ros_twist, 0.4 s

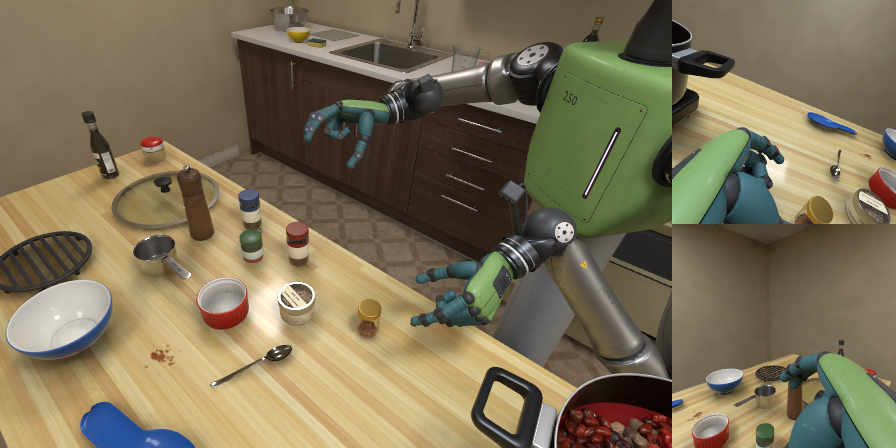R 537 -138 240, 62 44 -65, 78 -46 43, 80, tips 15 -1 124, 23 94 125, 7 94 125, -10 40 66, -22 39 59. L 457 157 121, 74 -40 -55, -47 -88 1, 49, tips 15 -2 125, 15 -90 126, 6 -43 74, -10 -41 66, -22 -39 59. Camera 694 518 581, -20 -76 -61, -97 23 2

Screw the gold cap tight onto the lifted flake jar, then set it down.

finished: true
